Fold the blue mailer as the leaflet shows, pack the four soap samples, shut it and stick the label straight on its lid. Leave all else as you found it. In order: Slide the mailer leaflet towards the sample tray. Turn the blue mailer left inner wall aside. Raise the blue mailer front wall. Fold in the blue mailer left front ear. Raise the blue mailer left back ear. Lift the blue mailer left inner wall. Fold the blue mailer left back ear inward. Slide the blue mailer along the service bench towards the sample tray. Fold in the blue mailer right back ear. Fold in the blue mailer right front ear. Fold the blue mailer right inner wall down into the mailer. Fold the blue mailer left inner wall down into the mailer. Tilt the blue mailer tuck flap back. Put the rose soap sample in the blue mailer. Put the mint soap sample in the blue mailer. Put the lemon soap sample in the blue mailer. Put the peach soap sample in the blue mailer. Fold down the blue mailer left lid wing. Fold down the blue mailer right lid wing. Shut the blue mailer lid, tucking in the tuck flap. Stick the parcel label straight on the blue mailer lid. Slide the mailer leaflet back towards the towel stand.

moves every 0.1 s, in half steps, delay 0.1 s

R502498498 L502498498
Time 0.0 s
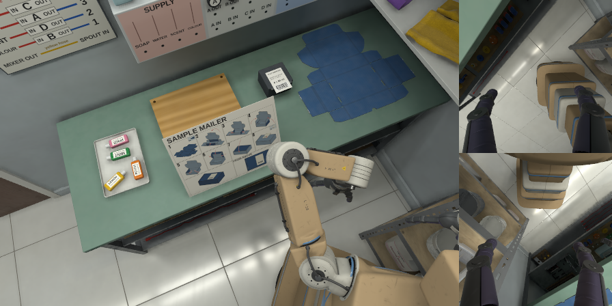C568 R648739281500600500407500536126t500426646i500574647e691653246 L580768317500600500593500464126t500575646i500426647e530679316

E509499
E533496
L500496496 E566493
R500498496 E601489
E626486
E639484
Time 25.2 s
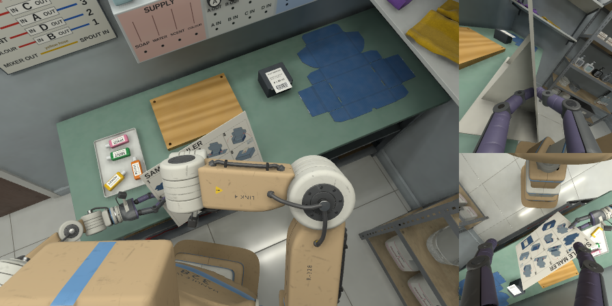C568 R477683292500600500401500516126t500426646i500574647e529609277 L429756310588523541547450427000t500507646i500493646e340711242

L494498490
hold
hold
L488498492
L474498486500502500500
L462498479500504500500
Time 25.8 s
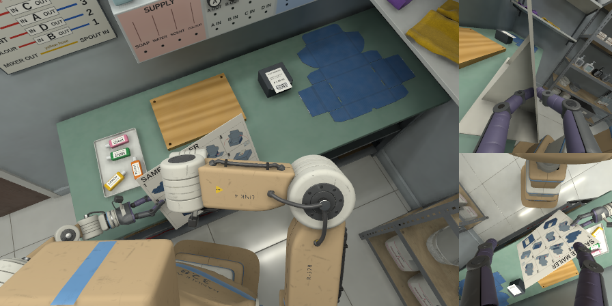C568 R478683292500600500401500516126t500426646i500574647e529609277 L427756308588523541547451427000t500507646i500494646e338709238

L454498475500506500500
L440498471500508500500
L428498469500508500500
L420498469500508500500
L420498471500508500500
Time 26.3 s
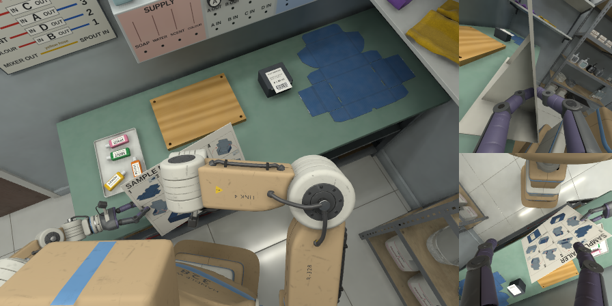C568 R477683292500600500401500516126t500426646i500574647e529609277 L413756301590523536543450424000t500507646i500494646e330700237

L418498471500508500500
L420498469500508500500e472456512
L420498471500508500500
L420498471500508500500
L418498473
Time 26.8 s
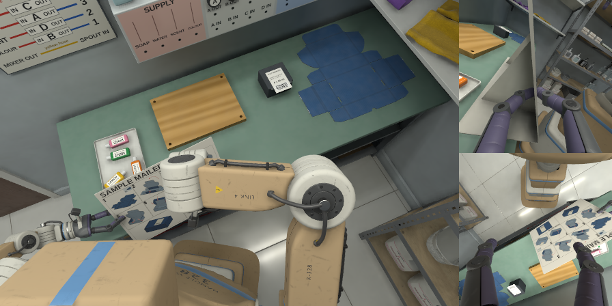C568 R477683292500600500401500516126t500426646i500574647e529609277 L392756294593523530538450422000t500507646i500494646e322689238

L418498473502504500500
L418496473502504500500
L416496471500506500500
L420498473
L420496473500504500500
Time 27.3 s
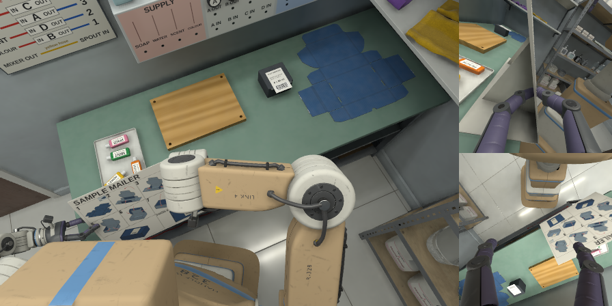C568 R477683292500600500401500516126t500426646i500574647e529609277 L370756287594523526534451420000t500507646i500494646e319682241

L432496475
L448496479
L466496483
L478496488
hold
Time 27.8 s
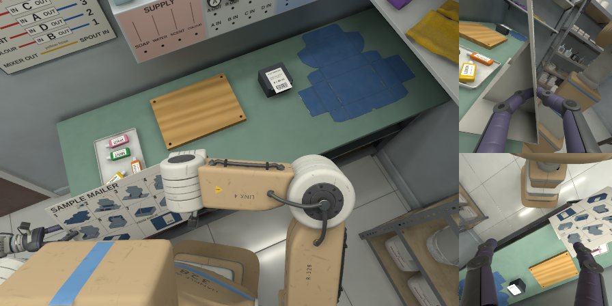C568 R477683292500600500401500516126t500426646i500574647e529609277 L354756282594523525533450420000t500507646i500493646e319682245

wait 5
L504496498
hold
hold
hold
L502496498t500492496i500511495
Lt500501500i500501500
Lt500502500i500498500
Lt500504500i500496500
Lt500510500i500490500
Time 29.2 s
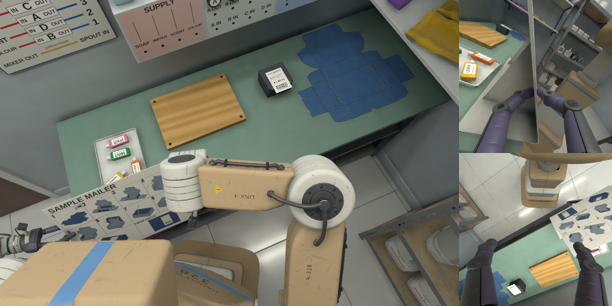C568 R477683292500600500401500516126t500426646i500574647e529609277 L353756281594523524533450420002t500510646i500492647e319682245

Lt500522500i500478500
Lt500521500i500478500
Lt500513500
hold
hold
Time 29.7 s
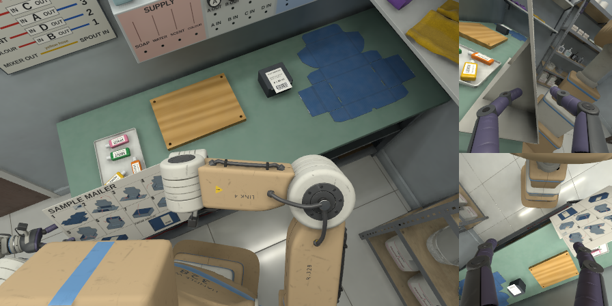C568 R477683292500600500401500516126t500426646i500574647e529609277 L353756281594523524533450420047t500533646i500470647e319682245

L500496496
L498496496
L492494494
L484494490
L464484483
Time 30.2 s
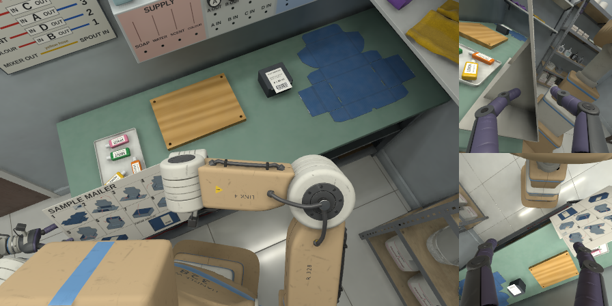C568 R477683292500600500401500516126t500426646i500574647e529609277 L351755281594523524533450420050t500533647i500467646e319682245

L438468479502498502500
L422450505506492510500
L421440555510482520500
L434432595512476528500
L450424609512476528500
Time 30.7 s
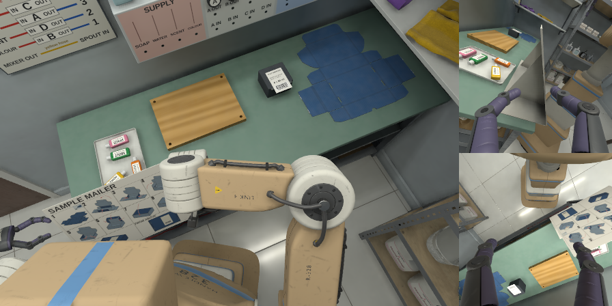C568 R477682292500600500401500516126t500426646i500574647e529609277 L335747284590529531542456420050t500533647i500467646e317676246

L470420618510478528500
L496424622508480526500e498494492
R502498496 L526428622506482526500e502524472
L554440615504486524500e508542474
L578454609500490522500
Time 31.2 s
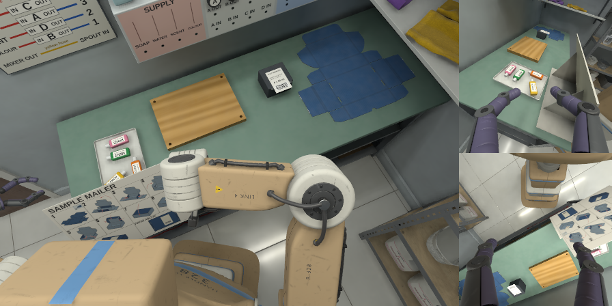C568 R477682292500600500401500516126t500426646i500574647e529609277 L331729319571549550566477429050t500533647i500467646e315671245

L598470600498494520500
L615480590496496518500
L623492576496498514500
L627500564496502514500
L629506554494504512500
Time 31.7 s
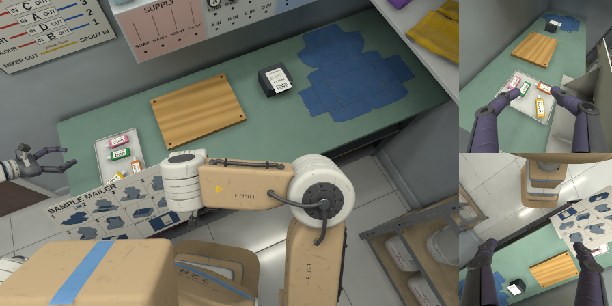C568 R477683292500600500401500516126t500426646i500574647e529609277 L357726342561562550571486431050t500533647i500467646e318678250

L625514546494506510500
L629520544494508510500
L637524542492510512500
L645528540492512514500
L645532538494514516500
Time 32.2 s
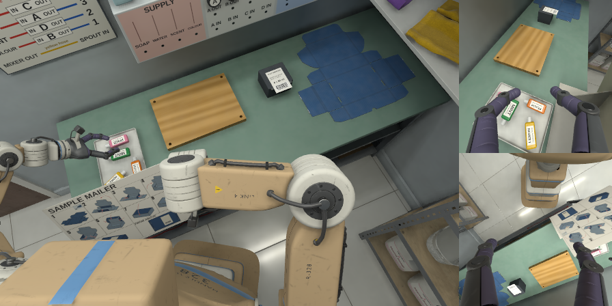C568 R477683292500600500401500516126t500426646i500574647e529609277 L386731353557571542568488428050t500533647i500467646e329686273

L643534534494514516500
L640534530496516518500
L638532528498518518500
L638528530500518518500
L642524530504520520500
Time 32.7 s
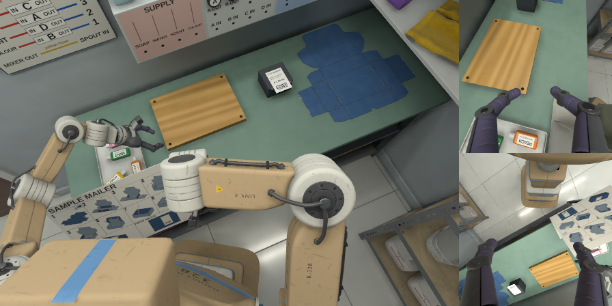C568 R478683292500600500401500516126t500426646i500574647e529609277 L426742363550581529557494418050t500533647i500467646e358691298

L628518524506518520500
L576506513506510512500
L526500502
L500498498502500500500
L496498498500500500500
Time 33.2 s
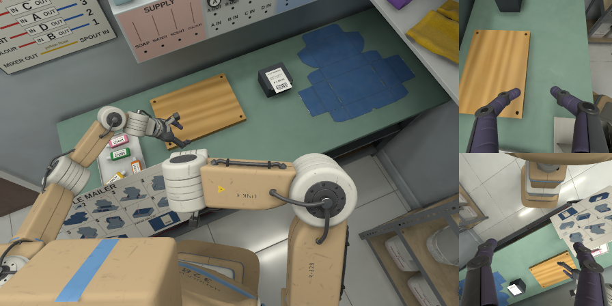C568 R478683292500600500401500516126t500426646i500574647e528609277 L447745368544586526548502412050t500533647i500467646e383685307

hold
hold
L502496496
R496500502500496504500
R482504514502490510500e502520514
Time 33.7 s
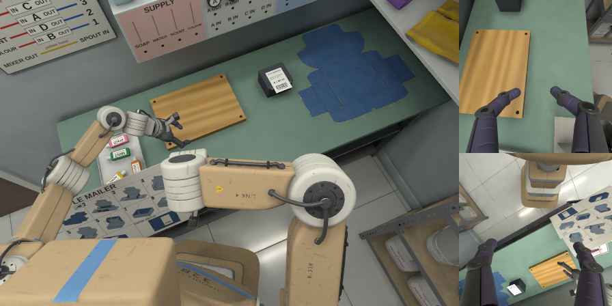C568 R478683292500600500401500516126t500426646i500574647e529609277 L447746368544586526547502412050t500533647i500467646e383685307

R466510529506482518500e504536524
R453518545510474526500e507554534
R443522565513470534500e513574542
R443528581517470536500e515590544
R448538595523472536500e517608542
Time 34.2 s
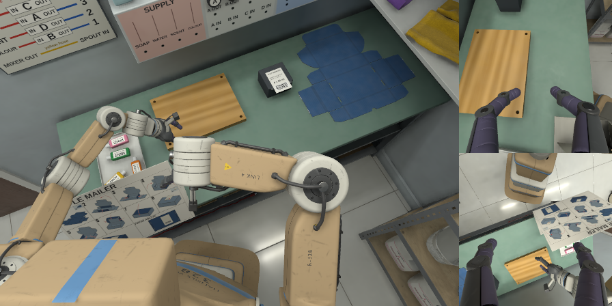C568 R466687304479598504402479495126t500426646i500574647e530619284 L447745368544586526548502412050t500533647i500467646e383685307

R462552605529478534500e519620536
R486568608530486526500e518628526
R512590606530494516500e516634516 Le508498502
R536612595526498504500e512638504
R557630575520502492500e508630492
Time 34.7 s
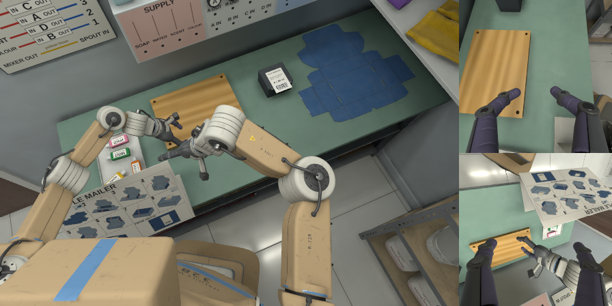C568 R459702330457589518411462475126t500426646i500574647e533649292 L447745368544586526548502412050t500533647i500467646e383685307

R569640551514502484500e508618482
R574634525508502480500e510600476
R570620503502502480500e506582476
R560598491500502482500e502564478
R540564489500500486500e498540486
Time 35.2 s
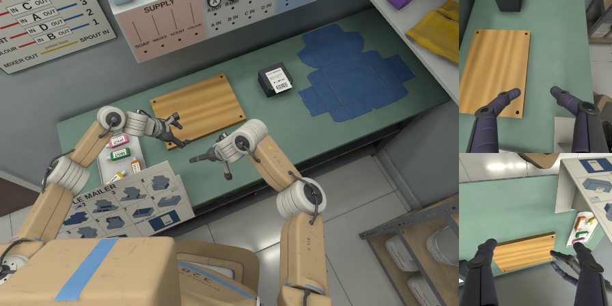C568 R476736342468591525407475472126t500426646i500574647e535677288 L447746368544586526548502412050t500533647i500467646e383685307

R520530492500500492500e496518494
hold
hold
hold
hold
hold
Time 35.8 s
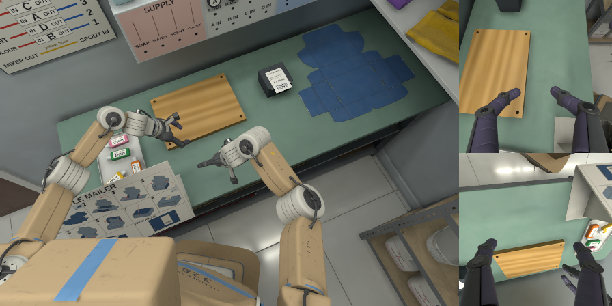C568 R481745341474593525406481472126t500426646i500574647e536682285 L447746368544586526548502412050t500533647i500467646e383685307

R502494494
hold
hold
R500496496
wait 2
B502498500
B505494499
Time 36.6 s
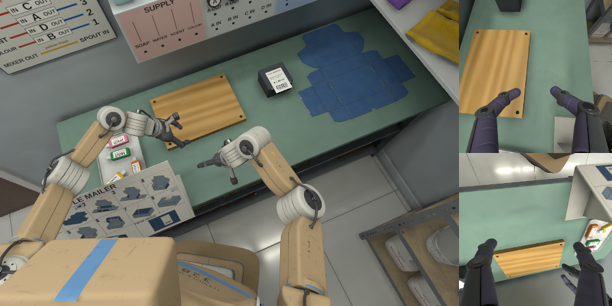C568 R481744341474593525406481472126t500426646i500574647e536682285 L447746368544586526548502412050t500533647i500467646e383685307

B510488498
B515482497
B519477496
B523471495
B526467495
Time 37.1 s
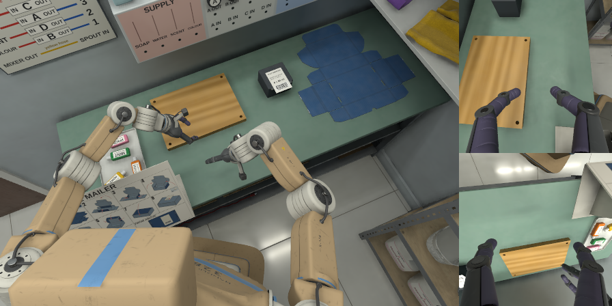C568 R490744345474593525406481473126t500426646i500574647e545682289 L456746373544586525547502412050t500533647i500467646e392685313

B530462494
B533458493
B536455493
B539452492
B541448492
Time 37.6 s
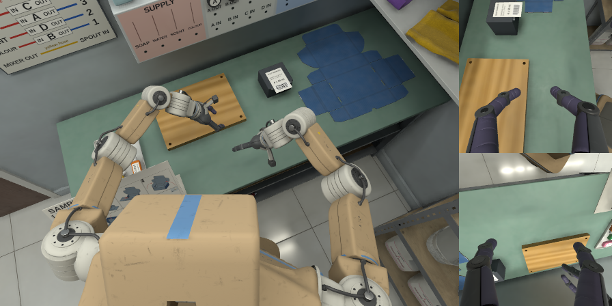C568 R512744355475593526405481475126t500426646i500574647e568682300 L478746384545586524545502411050t500533647i500467646e416685326

B541448492
B543446491
B544445491
B543446491
B543446491
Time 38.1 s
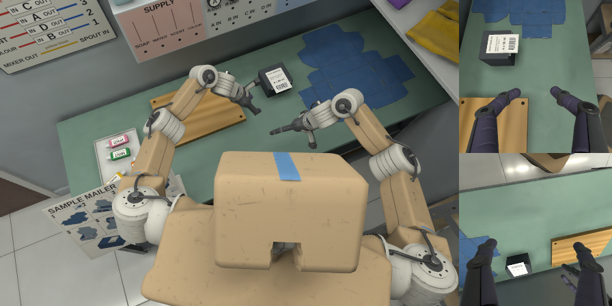C568 R550744371476593526404481478126t500426646i500574647e601682313 L517746401545586523542502409050t500533647i500467646e449685344

B541448492
B540450492
L498496494 B538452492
B535456493
B532459494
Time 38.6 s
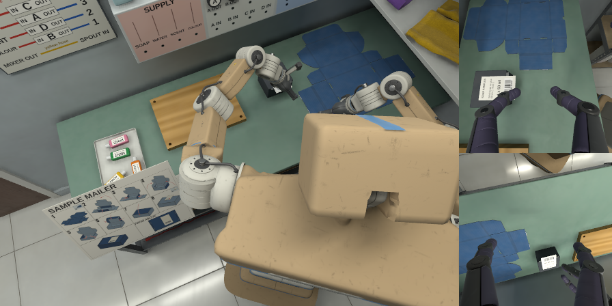C568 R585744385476593527404481481126t500426646i500574647e634682325 L553746416546586522539502408050t500533647i500467646e483685361

B529464494
B526468494
B522472495
B518478497
B514483498
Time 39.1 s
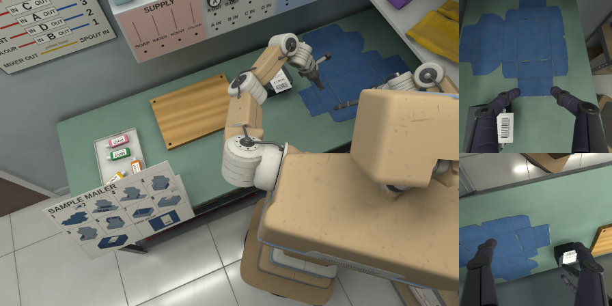C568 R609744394477593528403481483126t500426646i500574647e656683333 L577746425546586521537502407050t500533647i500467646e506685372

B508489498
B504495499
hold
hold
hold
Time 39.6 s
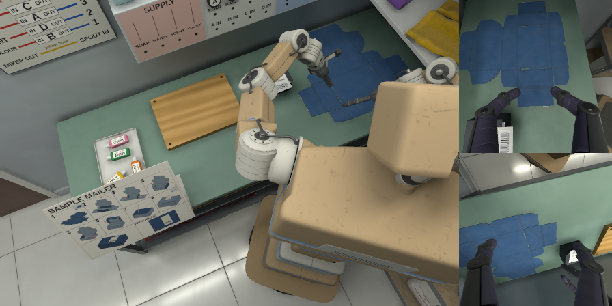C568 R615744396477593528403481483126t500426646i500574647e663683335 L584745428546586521537502407050t500533647i500467646e513685375

hold
hold
R502500496 L500498496
R500510496e498508502 L500508496e510516497
R500524496e498524504 L500526496e512538495
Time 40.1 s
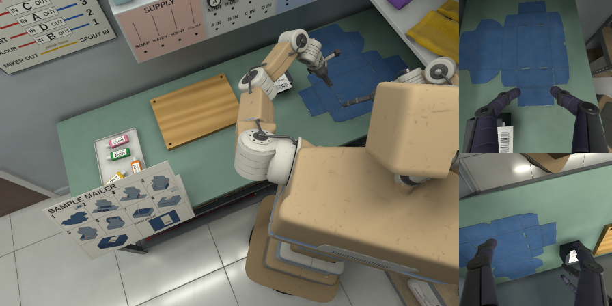C568 R615744396477593528403481483126t500426646i500574647e663683335 L584746428547586520537502407050t500533647i500467646e513685375

R500540498e498538504 L499542494e514554495
R502550498e500544502 L500550498e512556495
R502554496e500548500 L500554496e512558495
R500546496e500544502 L500546496e510552495
R500540496e498540502 L500538496e510546497
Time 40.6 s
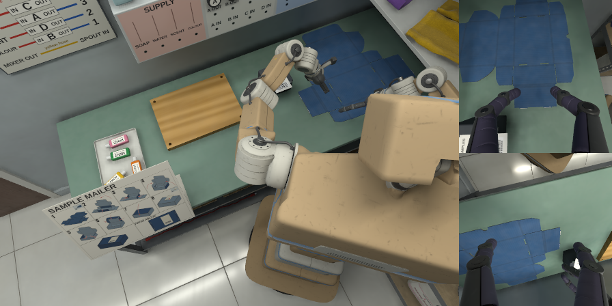C568 R615756396477593528403481483126t500426646i500574647e663692335 L583757428547586520537502407050t500533647i500467646e515699373

R500536496e498538504 L500536496e508544499
R502536496e498538504 L500536496e508544499
R502538498e498540504 L500536496e510546499
R502530498e500536504 L500530498e510544499
R500516496e501524506 L502518496e510534501
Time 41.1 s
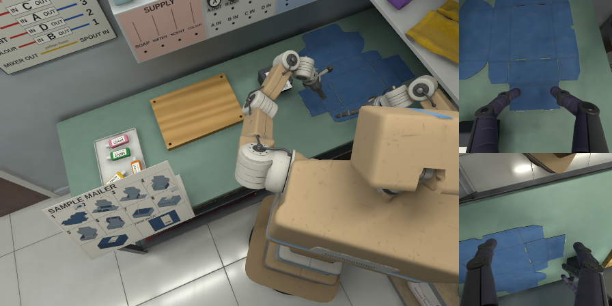C568 R615767396477593528403481483126t500426646i500574647e663703335 L583768428547586520537502407050t500533647i500467646e516712372

R500504496 L502504496e508516501
hold
hold
hold
hold
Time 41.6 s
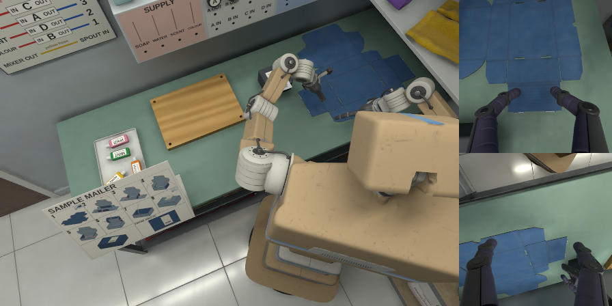C568 R615769396477593528403481483126t500426646i500574647e664707336 L584770428547586521537502407050t500533647i500467646e517717372

Lt500504500i500496501
Lt500522501i500479502
Lt500546495i500454496
Lt500554485i500442484
Lt500543480i500452480
Lt500524484
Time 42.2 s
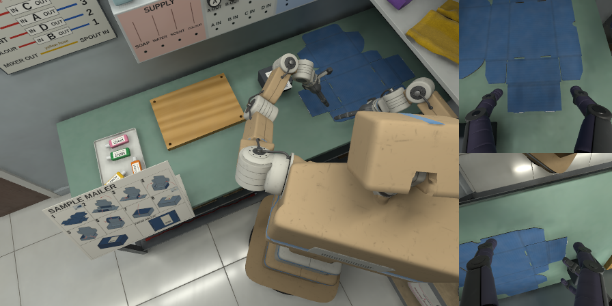C568 R615769396477593528403481483126t500426646i500574647e664707336 L584770428547586520537502407126t500577642i500425644e517717372

Lt500510493
Lt500508493
hold
Lt500501498
Rt500509500i500491500 L498504496t500491507i500511506
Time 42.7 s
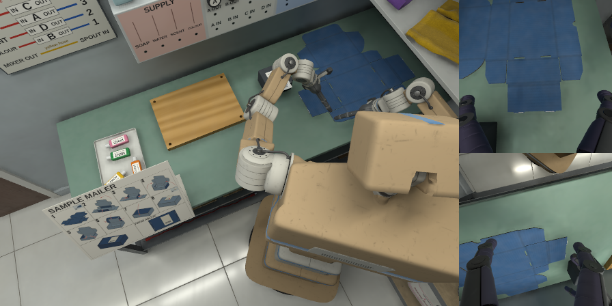C568 R615769396477593528403481483126t500426646i500574647e664707336 L584770428547586520537502407126t500601628i500398629e517717372

Rt500512500i500488500 L496524498500500498500t500498501i500503502
Rt500511500i500489500 L494542501500500496500t500498501
Rt500508499i500490499 L494550501500500496500t500496504i500504502
Rt500506500i500489500 L494550501502500496500t500496504i500504502
Rt500505500i500489500 L494550501502498496500t500496504i500504502
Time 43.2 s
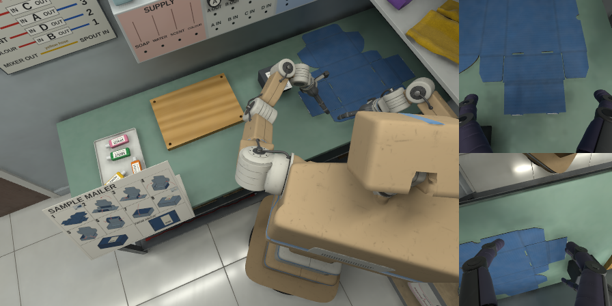C568 R615769396477593528403481483103t500439646i500560647e664707336 L583778428548585520537501407126t500596631i500403632e516719370

Rt500506500i500488500 L494546501502498496500t500497502i500504502
Rt500507500i500489500 L498538498t500495503i500507504
Rt500508500i500489500 L500528496t500498501i500502501
Rt500508500i500488500 L500518496t500496502i500505502
Rt500508500i500488500 L500510496t500501500i500499500
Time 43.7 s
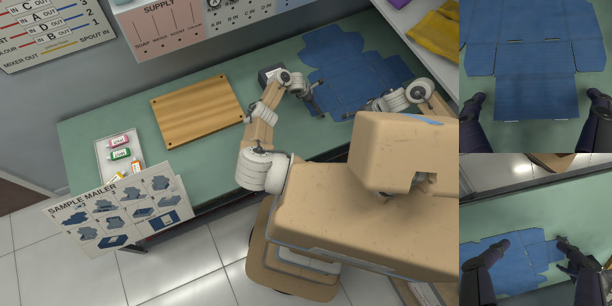C568 R615769396477593528403481483076t500450646i500542647e664707336 L582790429550584520537500407126t500590636i500411637e517721369

Rt500508500i500488500
Rt500508500i500488500 L499498494500500500500t500501500i500500501
Rt500511500i500487500 Lt500495503i500508504
Rt500512500i500494500 L500496496t500494503i500509504
Rt500512500i500494500 Lt500496502i500506503
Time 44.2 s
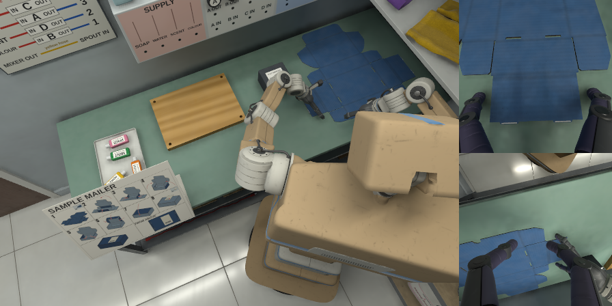C568 R615769396477593528403481483044t500463646i500524647e664707336 L582792429551584520537500407126t500590636i500411637e517722368

Rt500512500 Lt500499501i500502501
Rt500503499i500494498 Li500500501
Rt500512496i500480492 Lt500501500i500499500
Rt500503499i500496499 Lt500497502i500504503
Rt500510497i500489496 Lt500493504i500511505
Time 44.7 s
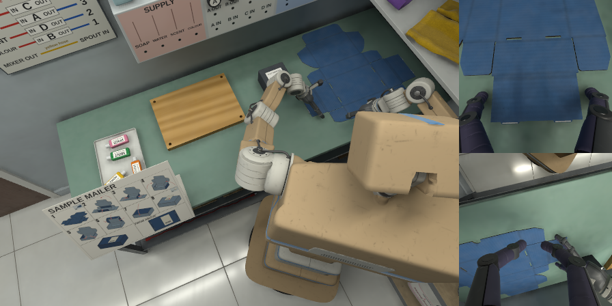C568 R615769396477593528403481483018t500478645i500513645e664707336 L582791429551584520537500407126t500588637i500414639e517721369

R500498498t500499502i500510504 L497498490500502500500t500491505i500513506
R500504498 L492500481500506500500t500491505i500513506
R500508498e500494502 L485502467500510500500t500492504i500511505
R500510498e500492504 L477504456498514502500t500494503i500510504
R500508500e498492504 L468506447498518502500t500497502i500505503
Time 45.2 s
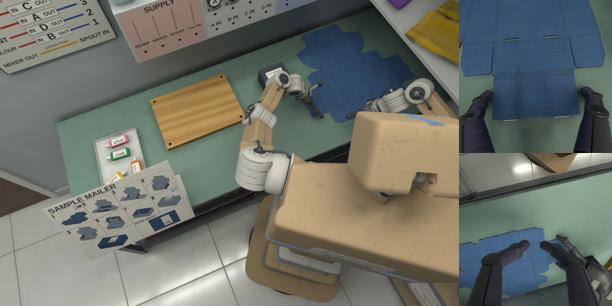C568 R615770396477593528403481483018t500482646i500516646e664707336 L581790427552583519534500406126t500581641i500421643e515723368

R500508500 L464506443500520502500t500499501i500504502
R498508500 L458506438500522502500t500491505i500512506
R498510498498500500500 L454506438500524502500
R498510498 L450508441500526502500
R500508500 L448510441500526502500t500493503i500510504
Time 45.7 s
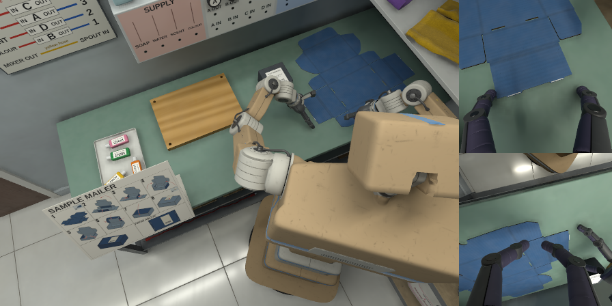C568 R614773397477593527403481483019t500482646i500518647e663706336 L572790414554583510519500402126t500576645i500426646e503729363

R500510500 L446512443500526502500t500494502e451500491
R498510500500500502500 L447512449500526504500t500494502i500510503e449490497
R498510500 L445514455500526504500t500493502i500512503e452486501
R498508500 L448514463500522504500t500492502i500513503e460484502
R498508500 L453514471500520504500t500492502i500514503e466484503
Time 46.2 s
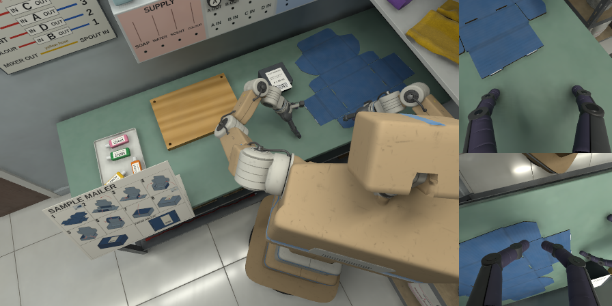C568 R614777397476593527403480483019t500482646i500518647e662707336 L561789402556583499498500400124t500571647i500430648e490728360

R498508500500498500500 L458514478500518504500e474484505
R498508500 L464516484500514504500e482488504
L477516488i500509502
Lt500498500i500505501
Lt500500499i500503500
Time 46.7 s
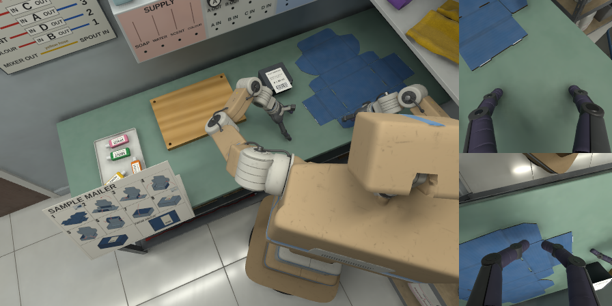C568 R614779398476593526404480483019t500482646i500518647e661708336 L553789399556583493487500401115t500566648i500435649e484724361

Lt500501499i500501500
L489512493t500503499i500500499
L491506493t500510497i500492497
L502492500500496504500t500518492i500482492e499492506
L529470513500482502500t500520490i500479490e503484514
R502496496 L561458528500468500500t500514491i500484491e520484520
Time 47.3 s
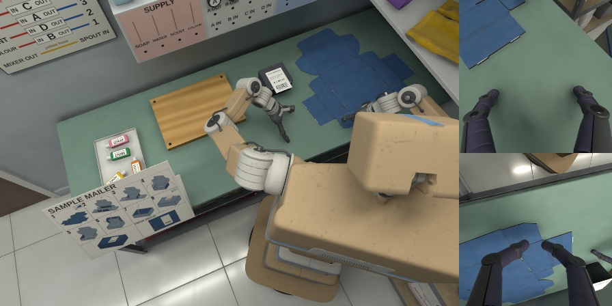C568 R614779398476593526404480483019t500482646i500518647e661708336 L552789398554584493487500401126t500576644i500426645e483724361

L584474538500458500500t500507495i500492495e546500517
L595492545500452500500
L600498550502448500500t500501500
L598504550502448500500
L589514543502452502500
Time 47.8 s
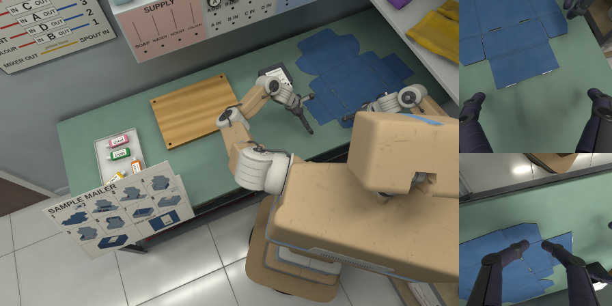C568 R614779398476593526404480483019t500482646i500518647e661708336 L573785410553584513524499403126t500591635i500410636e496724365

L574522535502460502500
L538524516502478500500
L511520505
L498514498
L498510496
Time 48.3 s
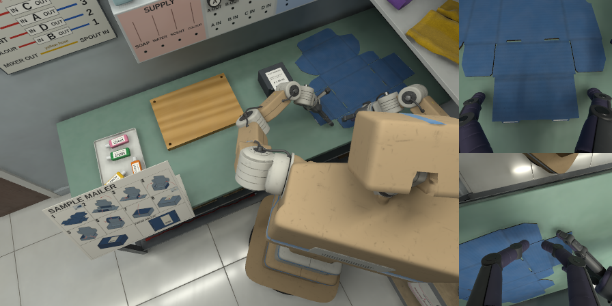C568 R614779398476593526404480482019t500482646i500518647e661708336 L587790418548584526549499413126t500591636i500410636e510727365

hold
hold
hold
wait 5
Lt500490507i500509506
Lt500487509i500511508
